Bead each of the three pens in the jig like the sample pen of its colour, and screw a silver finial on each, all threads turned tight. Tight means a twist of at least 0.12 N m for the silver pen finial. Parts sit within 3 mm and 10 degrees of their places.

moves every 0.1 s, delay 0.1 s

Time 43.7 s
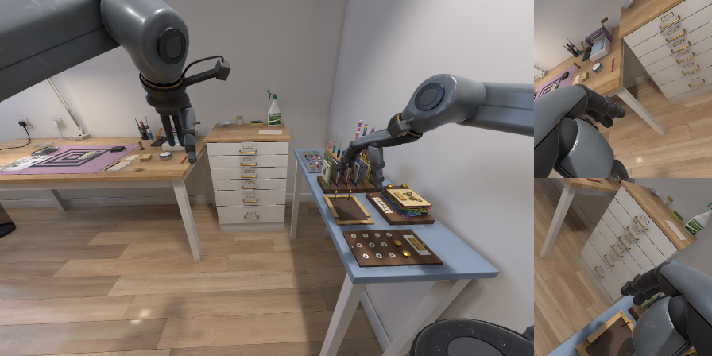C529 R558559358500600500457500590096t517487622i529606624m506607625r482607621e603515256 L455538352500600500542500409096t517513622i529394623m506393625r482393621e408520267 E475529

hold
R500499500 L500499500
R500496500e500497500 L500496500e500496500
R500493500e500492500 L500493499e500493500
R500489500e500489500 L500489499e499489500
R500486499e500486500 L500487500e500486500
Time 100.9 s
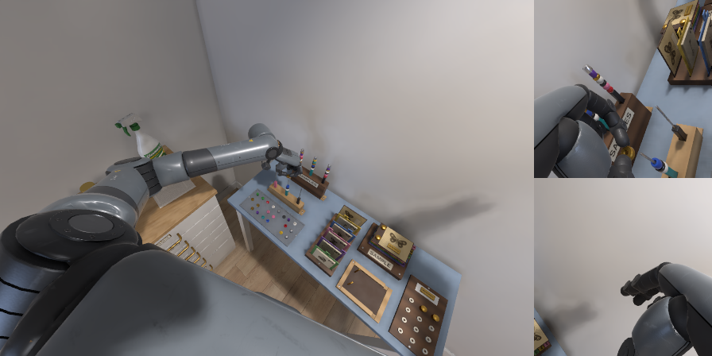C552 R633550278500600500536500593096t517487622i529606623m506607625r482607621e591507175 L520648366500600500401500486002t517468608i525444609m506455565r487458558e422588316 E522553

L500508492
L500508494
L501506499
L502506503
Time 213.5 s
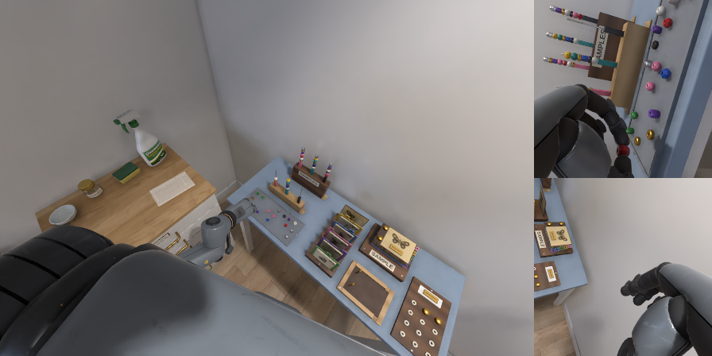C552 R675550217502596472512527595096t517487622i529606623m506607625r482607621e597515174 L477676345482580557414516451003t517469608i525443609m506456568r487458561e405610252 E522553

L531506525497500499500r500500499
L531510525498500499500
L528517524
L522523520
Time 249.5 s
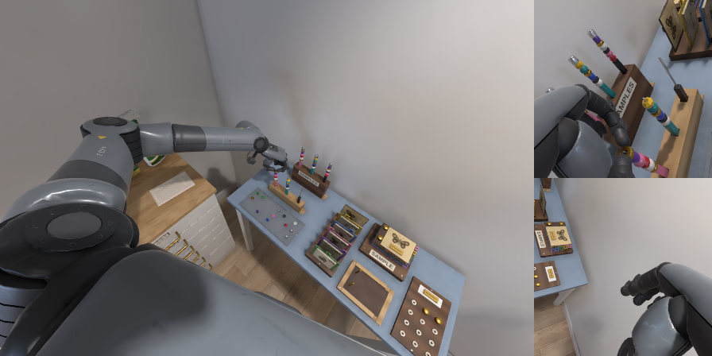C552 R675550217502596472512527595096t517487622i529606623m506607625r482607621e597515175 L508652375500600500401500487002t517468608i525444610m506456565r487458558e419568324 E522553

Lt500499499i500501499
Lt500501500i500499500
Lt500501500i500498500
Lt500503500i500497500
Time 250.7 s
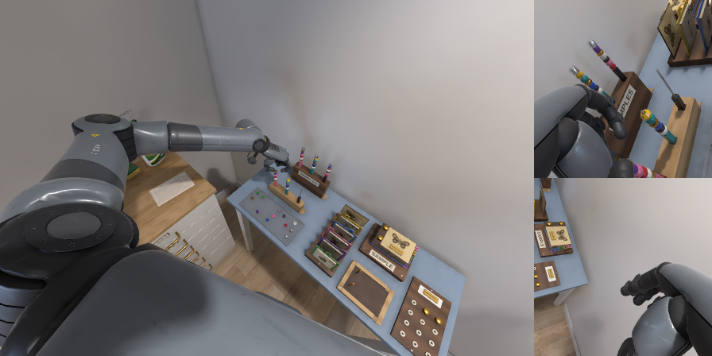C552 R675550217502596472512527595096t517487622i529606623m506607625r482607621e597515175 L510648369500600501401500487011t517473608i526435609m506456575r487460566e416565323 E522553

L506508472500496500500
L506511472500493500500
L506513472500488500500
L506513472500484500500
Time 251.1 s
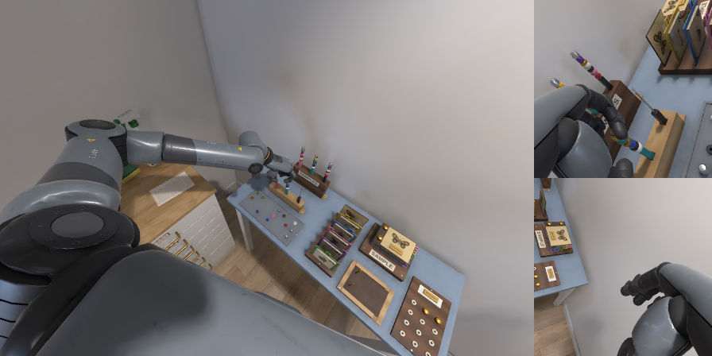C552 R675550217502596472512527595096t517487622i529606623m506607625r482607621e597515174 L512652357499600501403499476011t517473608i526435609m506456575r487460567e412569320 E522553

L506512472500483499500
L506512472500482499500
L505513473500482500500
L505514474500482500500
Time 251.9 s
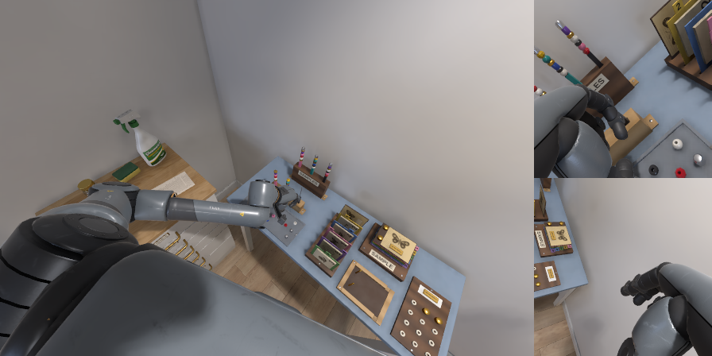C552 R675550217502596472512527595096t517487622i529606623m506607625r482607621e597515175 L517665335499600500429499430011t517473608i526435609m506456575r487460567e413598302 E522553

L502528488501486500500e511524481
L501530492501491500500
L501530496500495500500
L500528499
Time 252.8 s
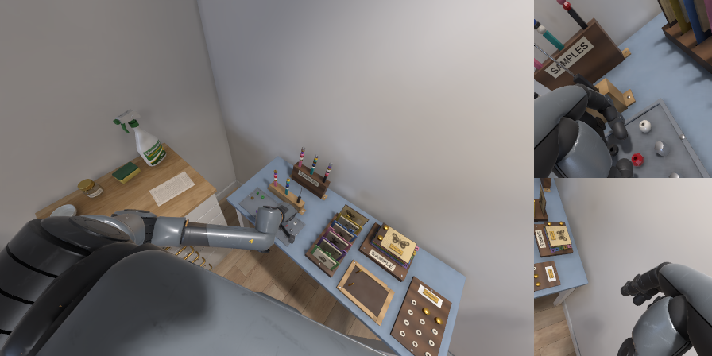C552 R675550217502596472512527595096t517487622i529606623m506607625r482607621e597515175 L518682331499600500441500420011t517473608i526435609m506456575r487460567e419608293 E522553

L499501500
L499506500
L500511500
L500515500
L500515500
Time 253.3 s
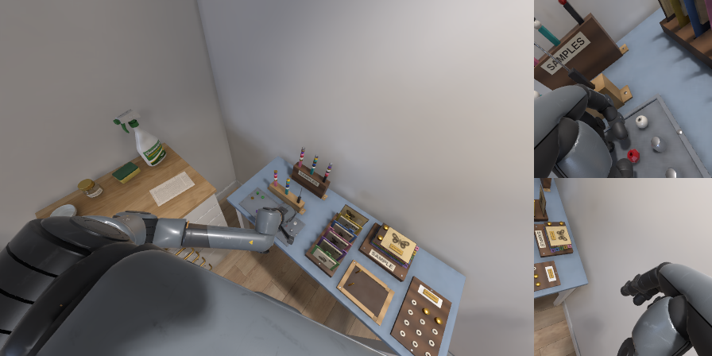C552 R675550217502596472512527595096t517487622i529606623m506607625r482607621e597515175 L518687331499600500441500420011t517473608i526435609m506456575r487460567e420609292 E522553

L500512500
L500507500
hold
hold
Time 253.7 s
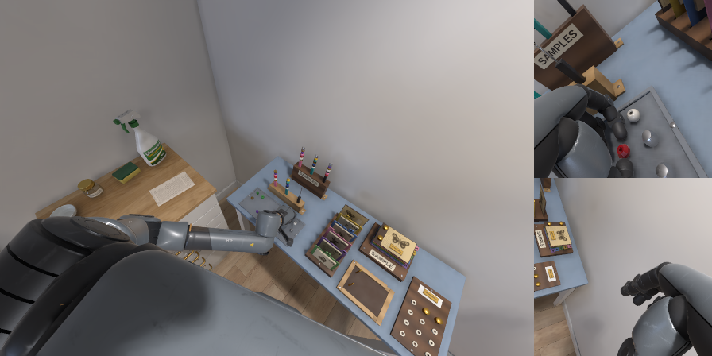C552 R675550217502596472512527595096t517487622i529606623m506607625r482607621e597515175 L518690331500600500441500420011t517472607i526435609m506456575r487460567e421611291 E522553

Lt500498500i500503500
Lt500496500i500505500
hold
Lt500497500i500505500
Li500505500
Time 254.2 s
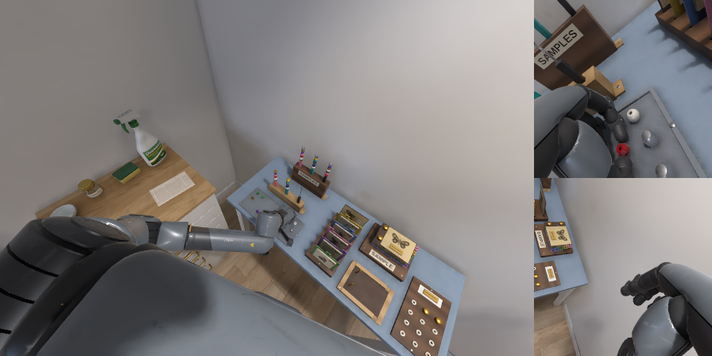C552 R675550217502596472512527595096t517487622i529606623m506607625r482607621e597515175 L518690331500600500441500420005t517469607i525439609m506456575r487460567e421611291 E522553

Li500505500
Lt500501499i500501499
Lt501499499i500502498m500500497r500500497
hold
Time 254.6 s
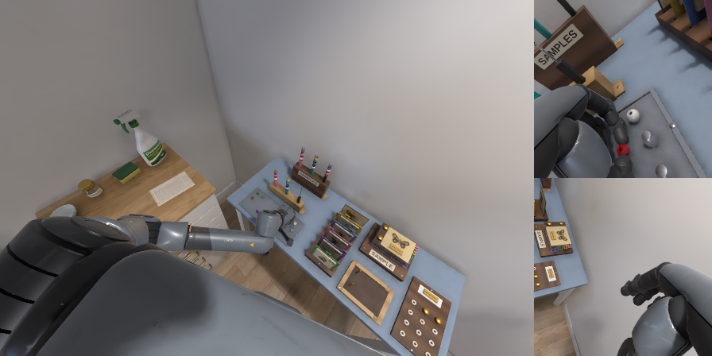C552 R675550217502596472512527595096t517487622i529606623m506607625r482607621e597515175 L518690331500600500441500420004t517469607i525442609m506456575r487460567e421611291 E522553

L499496500500502500500t501496499i500503499m500500497r500500497
L500489500500505500500m500500497r500500497
L501475501500510500500t500496499m500500497r500500497e489483517
L501462501500514500500i500503499m500500497r500500497e485474525
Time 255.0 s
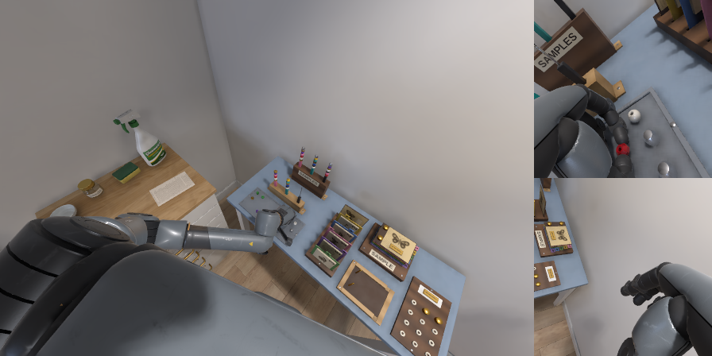C552 R675550217502596472512527595096t517487622i529606623m506607625r482607621e597515175 L518687331499600500436500423003t518468607i525443608m506456570r487460562e418607295 E522553

L502457504500516500500i500504499m500500497r500500497
L504457506500517500500m500500497r500499498
L508458511500517500500
L510460516499517500500
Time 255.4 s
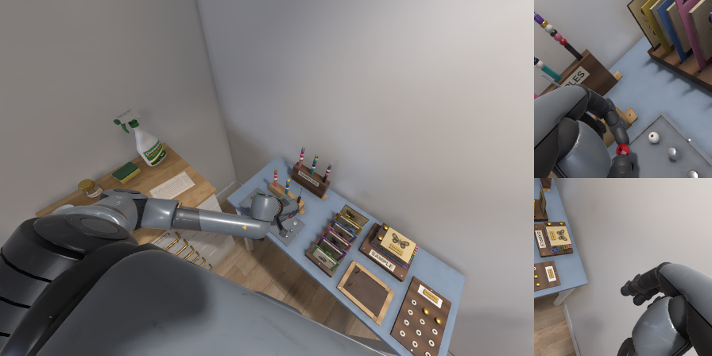C552 R675550217502596472512527595096t517487622i529606623m506607625r482607621e597515175 L519669333500600501420500441003t517468607i525443609m506456566r487459559e414594306 E522553

L513464521499517500500t501496499m500499499r500499499
L515467524500517500500
L517468527500517500500
L517471527499517500500
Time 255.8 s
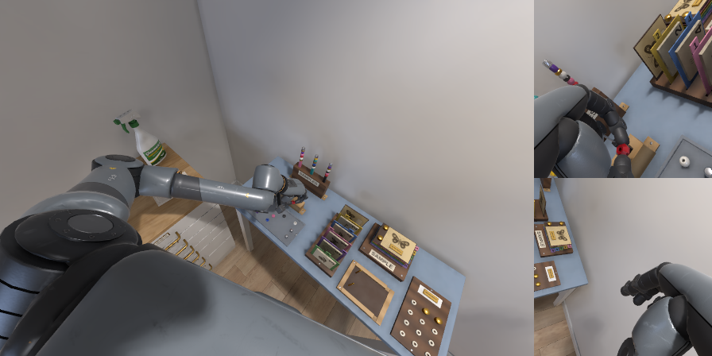C552 R675550217502596472512527595096t517487622i529606623m506607625r482607621e597515174 L525653342500600501407500463003t517468607i525443609m506455565r487458558e418579319 E522553

L517478528499517500500
L516486526500515500500
L511493517500509500500e517483512
hold
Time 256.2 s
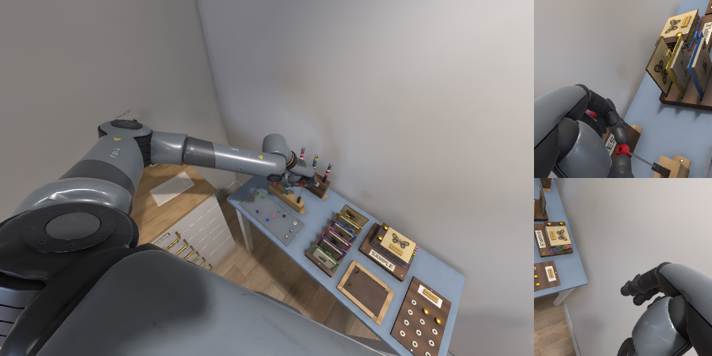C552 R675550217502596472512527595096t517487622i529606623m506607625r482607621e597515174 L532645354500600501401500486003t517468607i525443609m506455565r487458558e427568327 E522553

hold
hold
hold
hold
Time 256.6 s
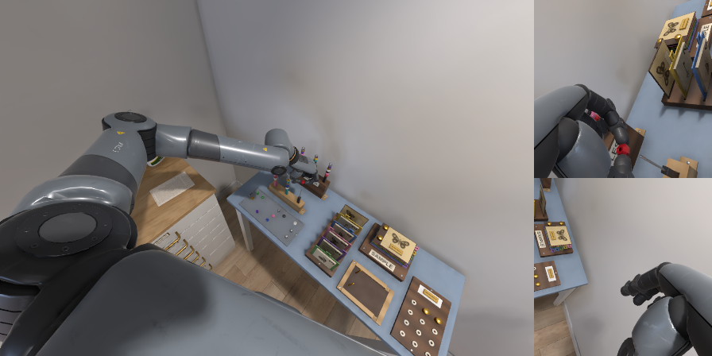C552 R675550217502596472512527595096t517487622i529606623m506607625r482607621e597515175 L532645354500600501401500487003t517468607i525443609m506455565r487458558e427567328 E522553

L499507496
L497513492
L498512494
L501507500
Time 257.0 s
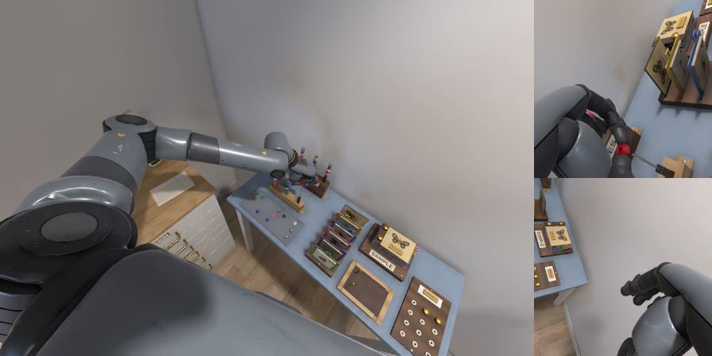C552 R675550217501596472512527595096t517487622i529606623m506607625r482607621e597515174 L531648352500600500401500486003t517468607i525443609m506455565r487458558e426570327 E522553

L502506503
L502506503
L502507501
L500510500
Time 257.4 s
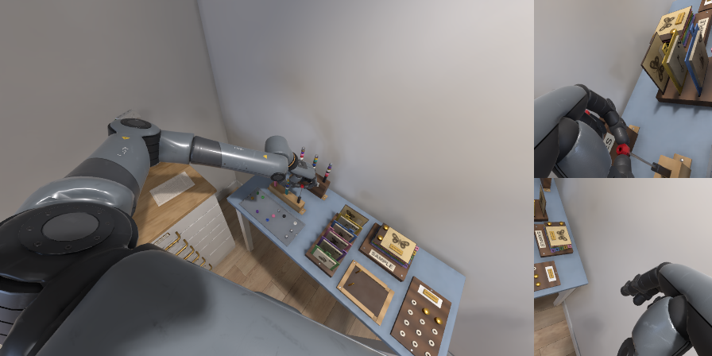C552 R675550217502596472512527595096t517487622i529606623m506607625r482607621e597515174 L532651353500600500401500486003t517468607i525443609m506455565r487458558e428571327 E522553

L499518500
L498526499
L499530499
L500530500
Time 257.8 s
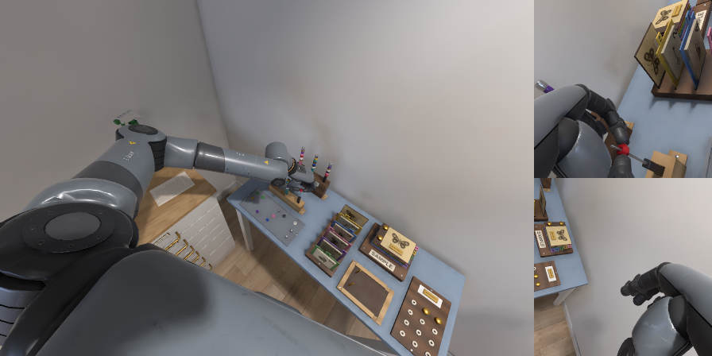C552 R675550217502596472512527595096t517487622i529606623m506607625r482607621e597515175 L532660353500600500401500486003t517468607i525443609m506455565r487458558e430577326 E522553

L500521500
L500512500
L500504500
hold
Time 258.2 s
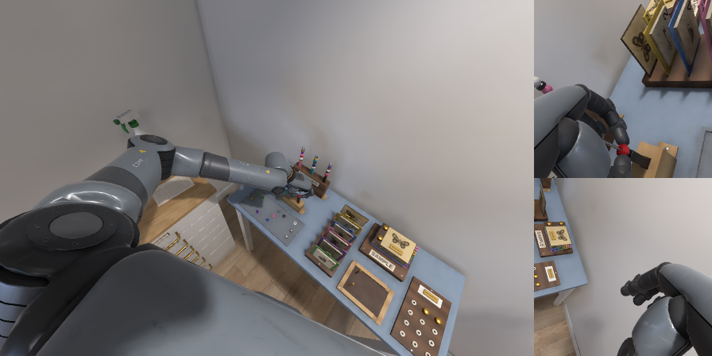C552 R675550217502596472512527595096t517487622i529606623m506607625r482607621e597515174 L532668353500600500401500486003t517468607i525443609m506455565r487458558e432580325 E522553

hold
L500500501
hold
L500500500t501497499
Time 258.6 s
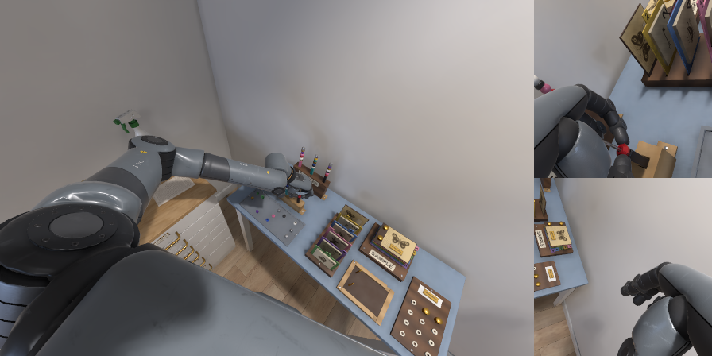C552 R675550217502596472512527595096t517487622i529606623m506607625r482607621e597515175 L532668353500600501401500486003t517468607i525443609m506455565r487458558e432580325 E522553

Lt500499500i500501500
Lt500501500i500499500
Lt500501500i500499500
Lt500502500i500498500
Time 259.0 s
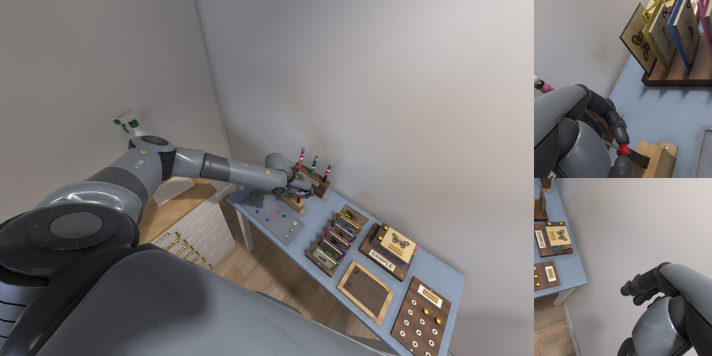C552 R675550217502596472512527595096t517487622i529606623m506607625r482607621e597515175 L532668353500600501401500486005t517470608i525442609m506455565r487458558e432580325 E522553

Lt500503500i500497500
Lt500505500i501493499m500500502r500500501
Lt500503500m500501505r500501505
Lt500501500m500501507r500502506
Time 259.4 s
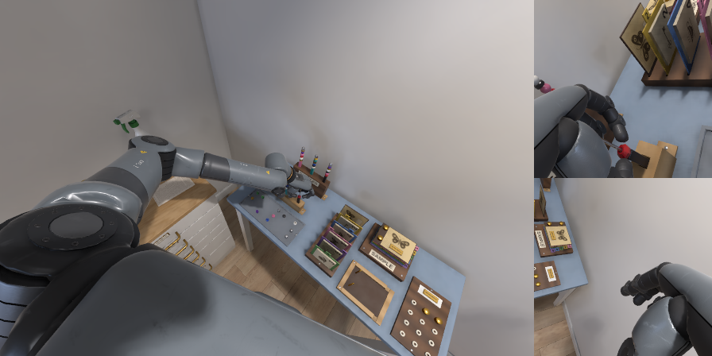C552 R675550217502596472512527595096t517487622i529606623m506607625r482607621e597515175 L532668353500600501401500486012t517474608i526436609m506456568r487458560e432580325 E522553

Lt500499500r500501505
L500496500500501500500m500500504r500500504
L500480500500503500500r500500503
L500462500500504500500m500500502
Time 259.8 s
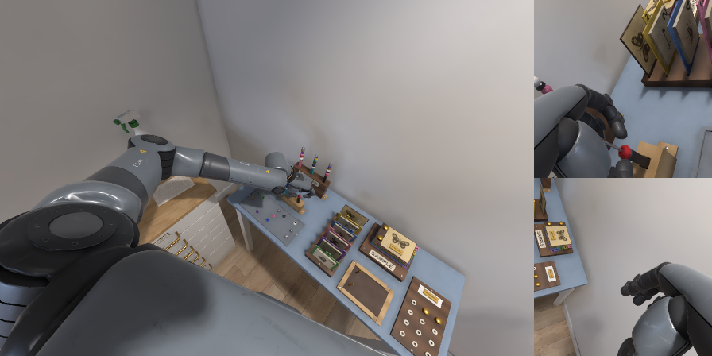C552 R675550217502596472512527595096t517487622i529606623m506607625r482607621e597515174 L532665353500600501401500488011t517473608i526434608m506456574r487459566e431578325 E522553

L498453499500505500500e490467509
L493457496500506500500e487468506
L481477489499506501500
L470500484499506501500
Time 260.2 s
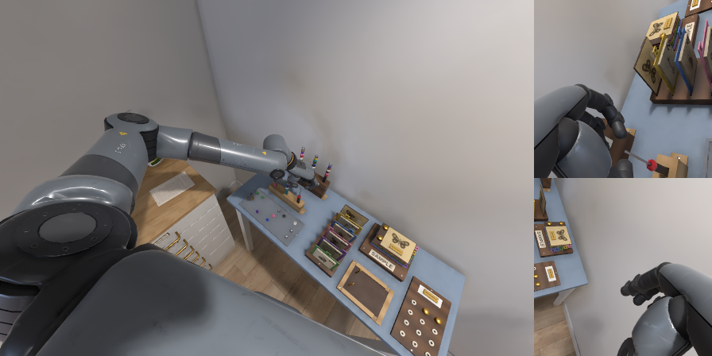C552 R675550217501596472512527595096t517487622i529606623m506607625r482607621e597515175 L528648351500600501400500497011t517473608i526434608m506456575r487460567e425566327 E522553

L466519483499506500500
L468529484500506500500
L469533484500506500500
L470534484500505500500
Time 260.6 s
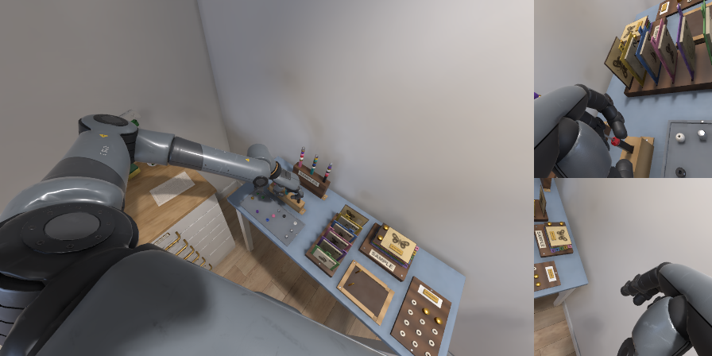C552 R675550217502596472512527595096t517487622i529606623m506607625r482607621e597515174 L514659343500600501400500506011t517473608i526434608m506456575r487460567e416567323 E522553

L474536487500505500500
L479540491500506501500
L490542500500506500500
L499541507500505500500
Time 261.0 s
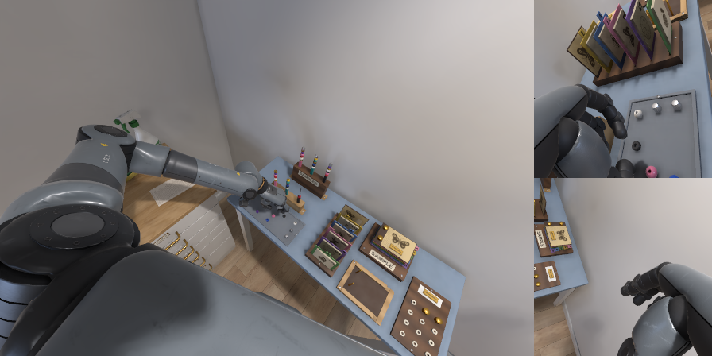C552 R675550217502596472512527596096t517487622i529606623m506607625r482607621e597515175 L506676340500600501401500514011t517473608i526434608m506456575r487460567e417572322 E522553

L502526506
hold
L500500500500501500500
hold
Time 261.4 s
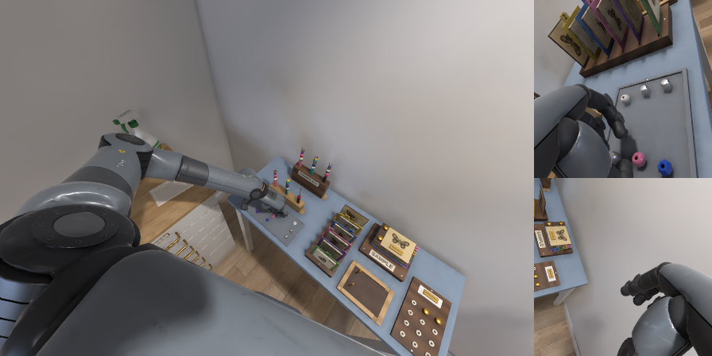C552 R675550217502596472512527595096t517487622i529606623m506607625r482607621e597515174 L506683341500600500401500517011t517473608i526434608m506456575r487460567e420576322 E522553

L499499500500500500500
hold
hold
L500506500
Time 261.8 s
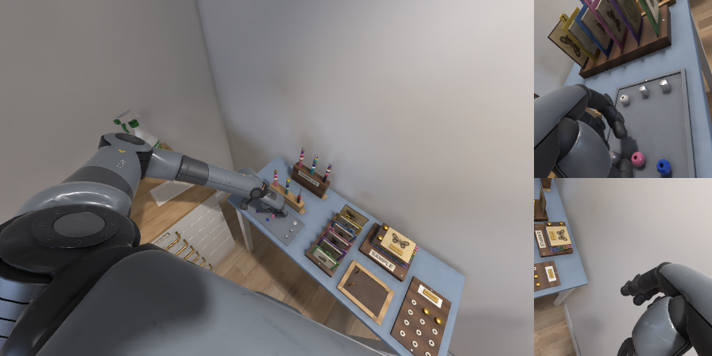C552 R675550217502596472512527595096t517487622i529606623m506607625r482607621e597515174 L506683341500600500401500517011t517473608i526434608m506456575r487460567e420576322 E522553

L499512499e506505501
L499515499
L500514500
L500512500
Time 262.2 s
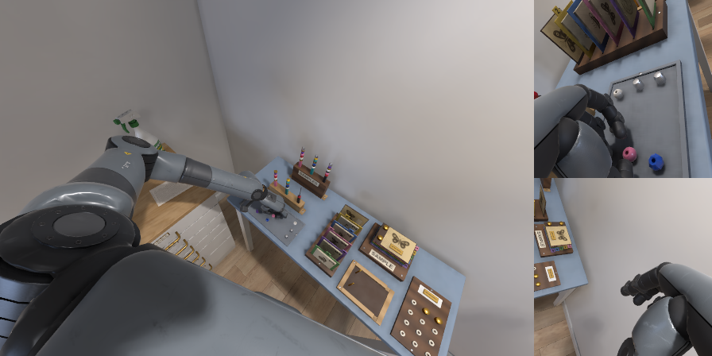C552 R675550217502596472512527595096t517487622i529606623m506607625r482607621e597515175 L506688341500600500401500517011t517473608i526434608m506456575r487460567e423579322 E522553

L500507501
L500503500
hold
hold
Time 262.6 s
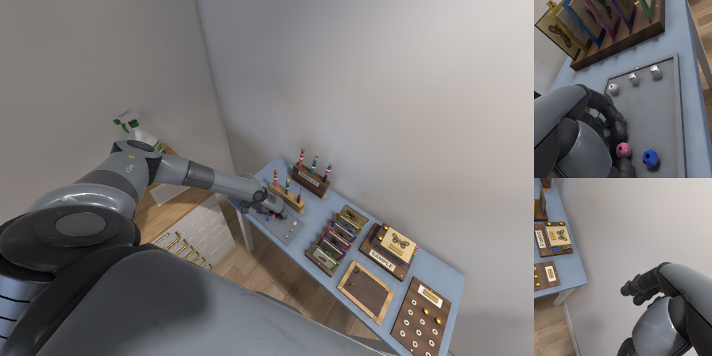C552 R675550217502596472512527595096t517487622i529606623m506607625r482607621e597515175 L506690341500600501401500517011t517473607i526434608m506456575r487460567e424581321 E522553

L500501500t501500500
Lt501498500i500502500
Lt501496500i500504500
hold
Li500504501
Li500504501
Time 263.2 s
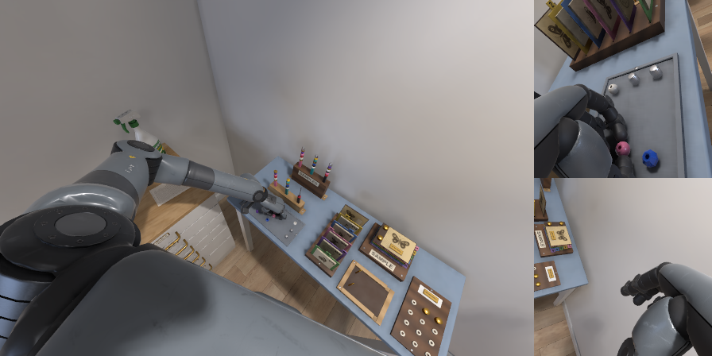C552 R675550217502596472512527595096t517487622i529606623m506607625r482607621e597515175 L506690341500600500401500517006t518469607i525438608m506456575r487460567e424581321 E522553

Lt500499500i500504500
Lt500502500i500501500
Lt500500499i500501499m500500499r500500499
L499500500t500498499i500502499m500500497r500500497
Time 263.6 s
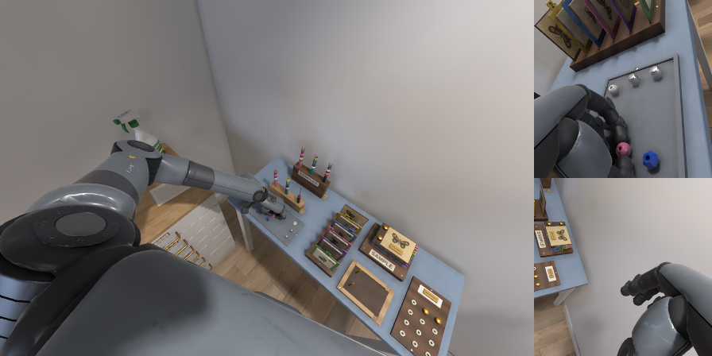C552 R675550217502596472512527595096t517487622i529606623m506607625r482607621e597515175 L506690341500600500401500517005t518470607i525441609m506456575r487460566e424581321 E522553

L499496500500499500500i500502499
L500488500500498500500t500496499i500503499m500500497r500500497
L501472501500496500500i500503499m500500497r500500497
L502457501500494500500m500500497r500500497
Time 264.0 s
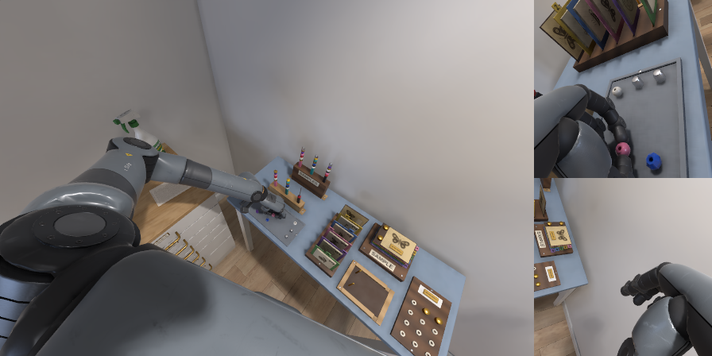C552 R675550217502596472512527595096t517487622i529606623m506607625r482607621e597515174 L506684341500600500401500514003t517468607i525442608m506456571r487460562e421577322 E522553

L507450504500493500500i500503499m500500497r500500497
L513452506500492500500m500500497
L522456510500492500500t501497499i500504499m500500497r500499498
L528461513500492500500
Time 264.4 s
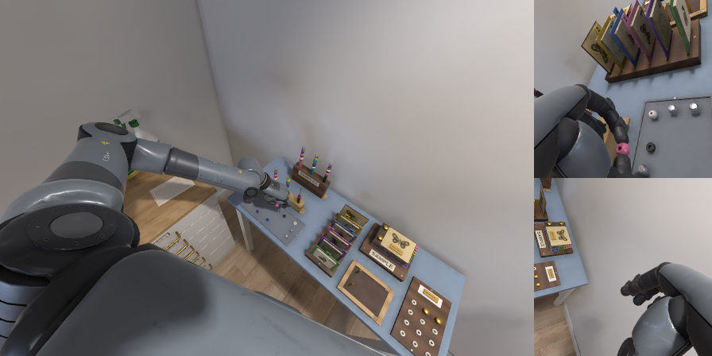C552 R675550217502596472512527595096t517487622i529606623m506607625r482607621e597515175 L512664344500600501400500502003t517468607i525442609m506456567r487459559e416569322 E522553

L533464516500493500500
L535467517500493500500e519494511
L536469518500492500500
L534473516500493499500
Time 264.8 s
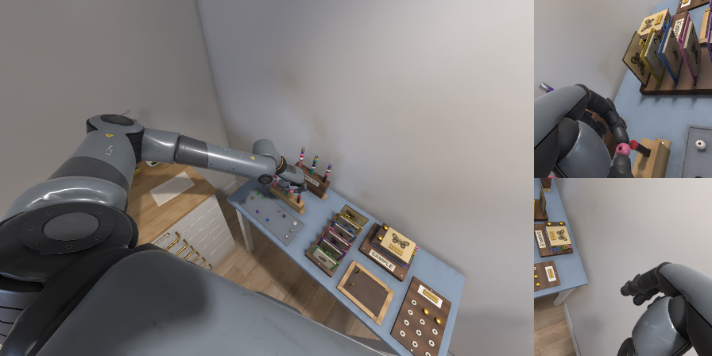C552 R675550217502596472512527595096t517487622i529606623m506607625r482607621e597515174 L526649351499600501400499490003t517468607i525442609m506456566r487459559e423567326 E522553

L521484510500496499500
L507494504
hold
hold
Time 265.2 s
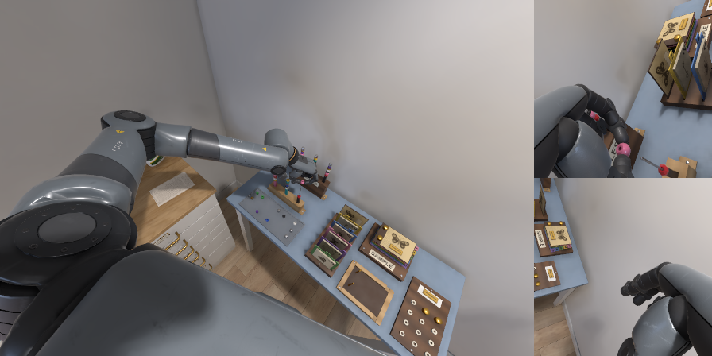C552 R675550217502596472512527595096t517487622i529606623m506607625r482607621e597515174 L532645354500600500401500487003t517468607i525442609m506456566r487459559e427567328 E522553

hold
hold
L498507495
L496513492
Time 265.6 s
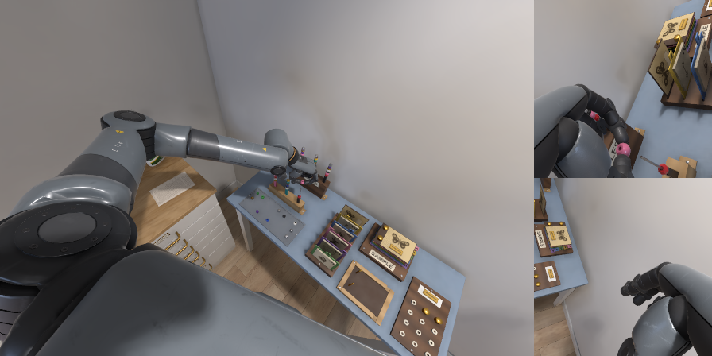C552 R675550217502596472512527595096t517487622i529606623m506607625r482607621e597515174 L532646353500600501401500487003t517468607i525442609m506456566r487459559e426567328 E522553

L497512495
L501507500
L503505503t502496499i500504498m500499499r500499499
L503506503
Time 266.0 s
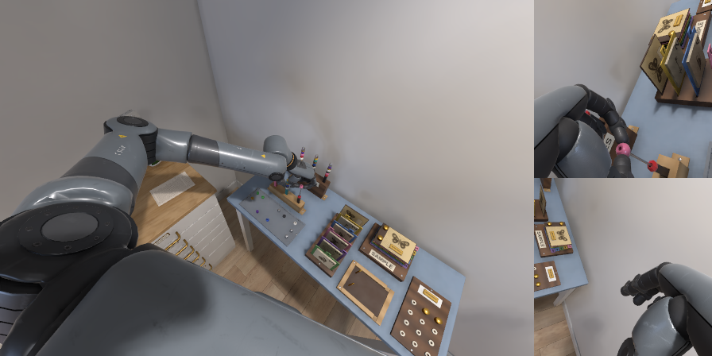C552 R675550217502596472512527595096t517487622i529606623m506607625r482607621e597515175 L532650352500600500401500487003t517468607i525442609m506456565r487458558e427570327 E522553

L501507502
L500509500
L500515499
L501521499
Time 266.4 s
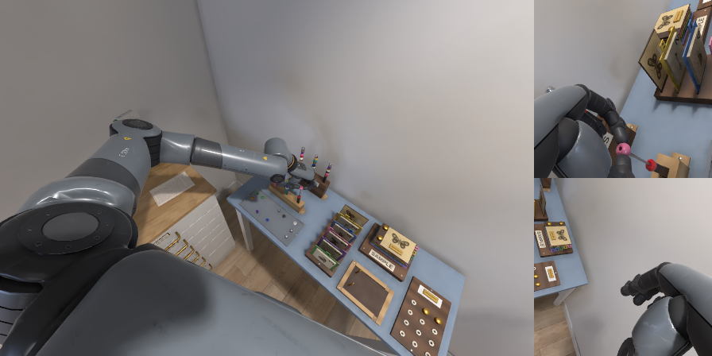C552 R675550217502596472512527595096t517487622i529606623m506607625r482607621e597515175 L532654353500600500401500487003t517468607i525443609m506455565r487458558e429572327 E522553

L501524500
L501523500
L500518500
L500510500
